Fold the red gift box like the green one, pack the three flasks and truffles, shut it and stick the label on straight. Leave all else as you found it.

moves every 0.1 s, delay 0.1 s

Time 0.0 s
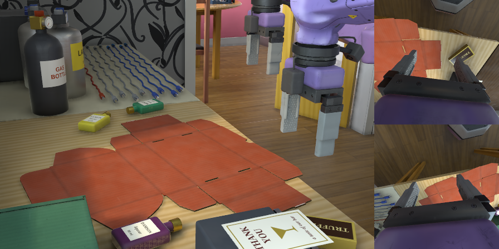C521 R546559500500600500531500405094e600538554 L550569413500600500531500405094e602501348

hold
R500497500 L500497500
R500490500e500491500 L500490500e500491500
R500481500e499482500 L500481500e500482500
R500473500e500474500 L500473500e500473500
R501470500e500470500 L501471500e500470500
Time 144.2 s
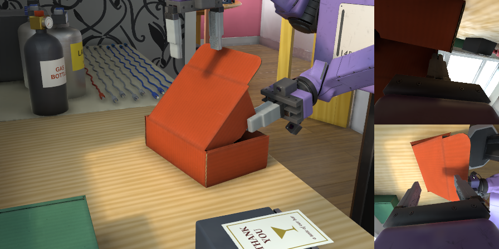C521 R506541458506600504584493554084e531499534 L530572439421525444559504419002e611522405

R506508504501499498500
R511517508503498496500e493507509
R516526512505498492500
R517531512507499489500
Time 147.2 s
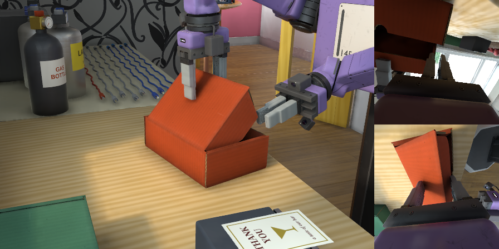C521 R511564461504600502583496556064e524506543 L541570440421525444559504419014e616521402

R505516504490500516500 L516496462494509488510
R507521505487500520500 L503495465491512483500
R507523506485500522500e494499532 L498494469489515481500
R506524505485499522500 L497493471489515480500
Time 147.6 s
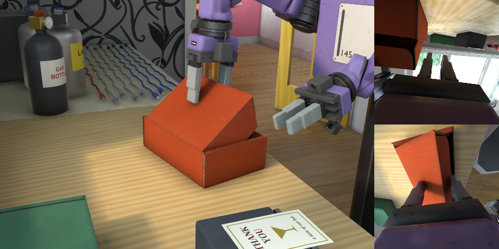C521 R512570463482598488581521554064e523504551 L544568427419533451547487413024e632512396

R506523504486499520500 L498493471489516480500
R506517503492499511500 L499493471489516480500e546483496
R506509503499499501510 L500494471489516480500e543486498
R506503503504500493500 L500494472489516480500e538487500
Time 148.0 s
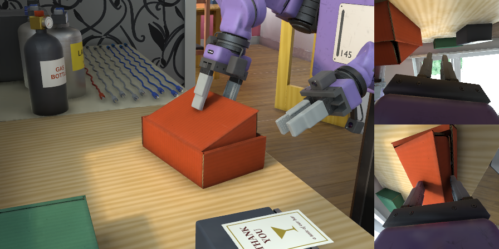C521 R514574464470593480577537552075e522504557 L544567420420544459530470409024e646505395

R506501503507500489500 L501495471489516479500
R508500505510500485500 L500494471489516479500
R511500507512500481515 L501494471489516479500
R510502506514500479500 L501493471489515480500
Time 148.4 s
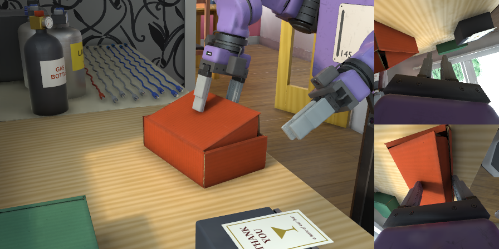C521 R516575465482598488581521554090e522505554 L544565411425557466507456410024e655501396

R508504504513500481500e499510482 L501493470489515481500
R505510503509499486500e498512485 L500494468487516483500
R504514502 L500496467485517486500
R502517501502500496500 L500498465482517490500
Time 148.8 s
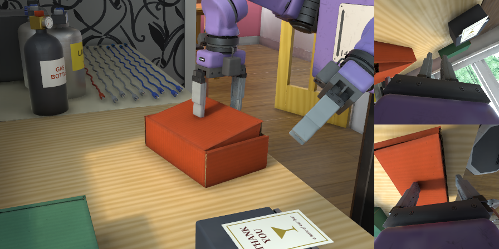C521 R518575466498600498583503556090e522507550 L544563401431566470483446418024e658495399

R502521501 L500500464480518494500
R502521501 L499502463479518497500
R501518501 L498504462479518499500
R500505500 L497505462479518499500
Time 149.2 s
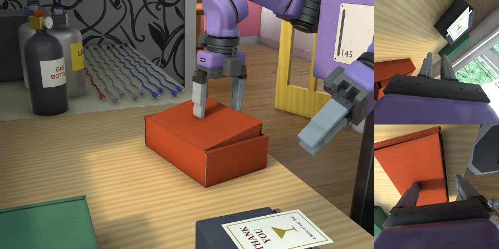C521 R518576466495600496583506555090e522507551 L545563391429563470466431436024e661497398

R497491500 L496505462479518499500
R487479503e501497498 L497505462479518499500
R474469506 L498505462479518500500
R465462510 L499511458478517501500
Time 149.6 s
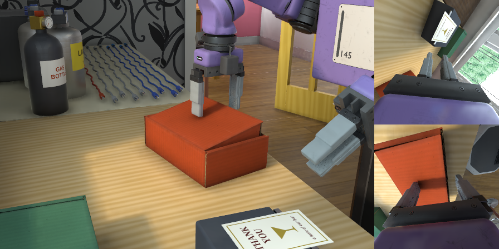C521 R515572467499600499583501556090e522506550 L544565379423557471456420460024e663500397

R461462511 L500518455478515502500
R459464511 L500519463484510502500
R460466510 L501514476
R470475508 L501506490
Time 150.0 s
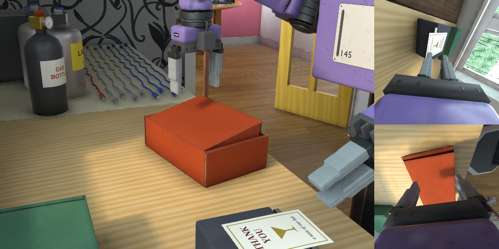C521 R503560470500600499583500556090e523504552 L544570367419551471453414481024e665508393

L501501498498500500500
L500500500
hold
hold
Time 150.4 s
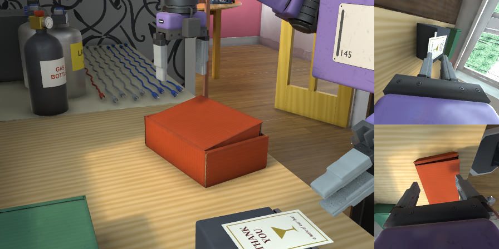C521 R498557471500600500583500556090e523503552 L544570367419550470453413483024e665509393

hold
R500500501 L500493511507496501500
L500486522513491502476
L499481532519487503500
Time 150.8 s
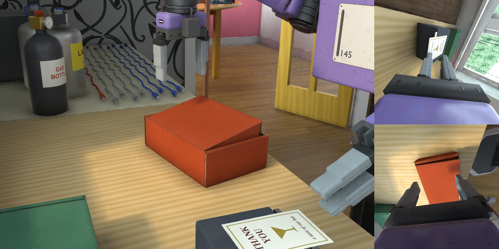C521 R498557471500600500583500556090e523503552 L544569369419551470454414477004e665508393

L499480535521485503500
L499485535522484503500
L499490534523484503500
L498496533523485504500
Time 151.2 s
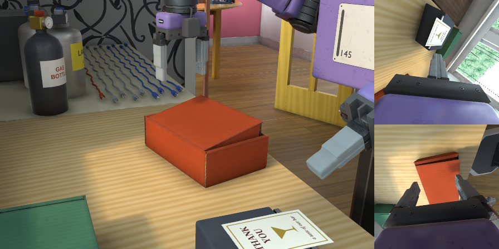C521 R498557471500600500583500556090e523503552 L543563380423556470464422448000e665505395

L498499533523485504500
L498502532523485504500
L497502532522484503500
L497503532522485503500
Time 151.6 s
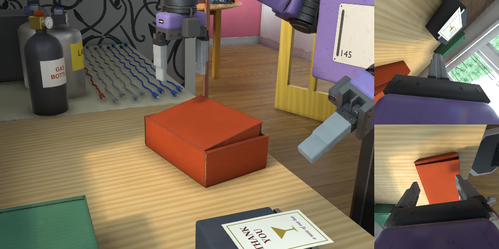C521 R498557471500600500583500556090e523503552 L543563389425559471476434429000e663504395

L497502532522485503500
L498502532523485503500
L498502532523484504500
L498502532523484504500
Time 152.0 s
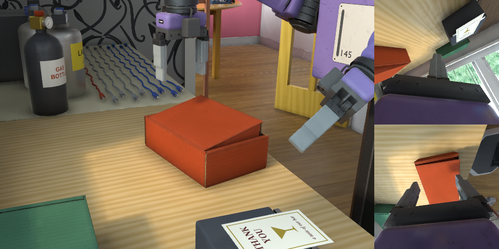C521 R498557471500600500583500556090e523503552 L542564399427563473491453412000e659502395

L497502532522484504500
L497502533523485503500
L497502532522485503500
L497502533523485503500
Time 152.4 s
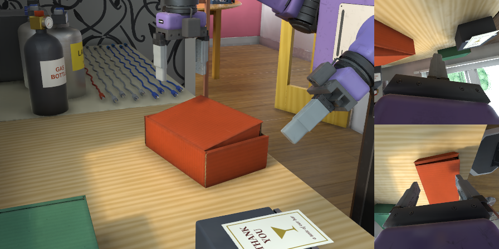C521 R498557471500600500583500556090e523503552 L541565409429566477508475404000e655501396

R500500501500500499460 L497502532523485503500
R500503507497499494460 L496504532523485504500e486501501
R500507514493499489460 L494506531523485504500e484502501
R500510520490499484500 L492510531522484504500e481504500
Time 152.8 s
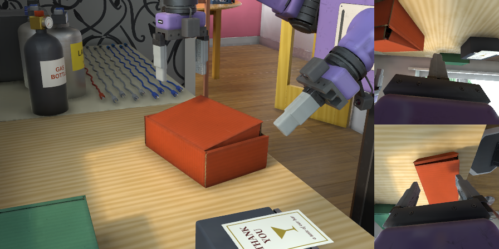C521 R498557473504600497583498556090e522504554 L540566418430569482525499403000e651500396

R500511522489499482500 L490512531522484503500
R500511523489498480460 L489514530522484503500
R501512523489498481460 L489515529523485503500
R502517523490498483460 L489515529523485504500
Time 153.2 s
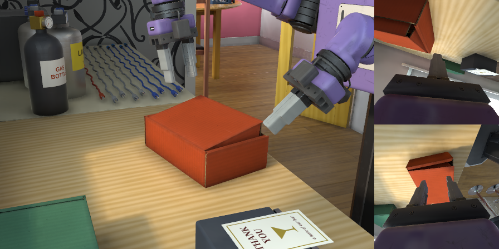C521 R498561479524596486581489558017e519511564 L537570427430570486540522411000e644501397

R504524522491499486483e494526529 L490515528522486504500
R506536521494499490500e495527526 L492516521516489503500
R509545519497500494500e497526525 L496517512
R509541513 L498517505
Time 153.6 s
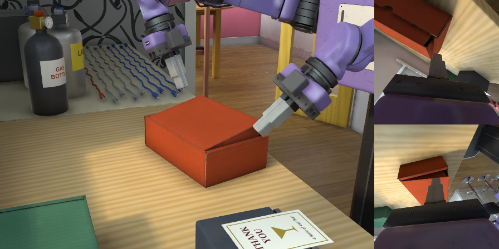C521 R500570486536591479578483560000e518518572 L534574434429570490550539423000e638504397

R508530507 L500516502
hold
L501506500
R501503500
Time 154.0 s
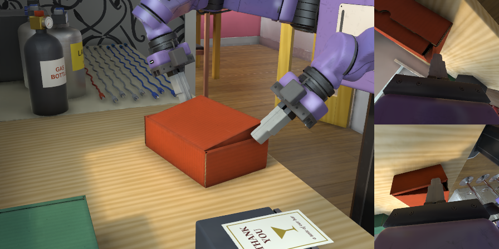C521 R502577488536591479578483560000e518521575 L534578435429569490550541424000e636506397

hold
hold
hold
R502499497
R504498494
